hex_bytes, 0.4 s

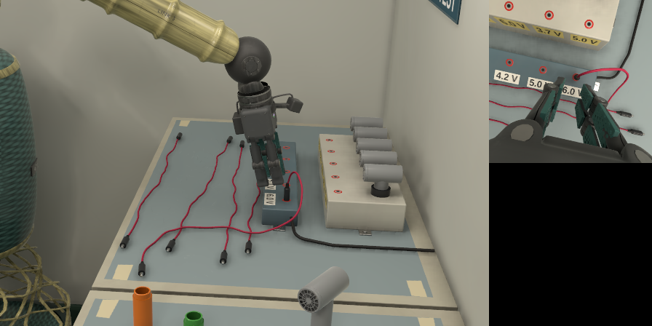R 68 535 1301, 23 97 4, -12 7 -99, 31. Camera 627, 1 37 93, 100 -3 0

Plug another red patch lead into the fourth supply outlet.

60D59956B96F5F1AC4BA1
